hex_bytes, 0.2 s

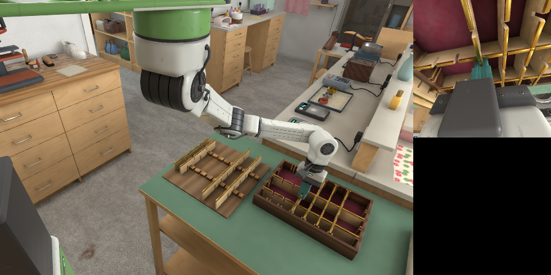R 397 741 672, -11 98 -14, 79 0 -61, 4. Base. Camera 1616, 3 59 81, 100 -4 0

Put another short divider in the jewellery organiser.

810800856800800800FFF800800800
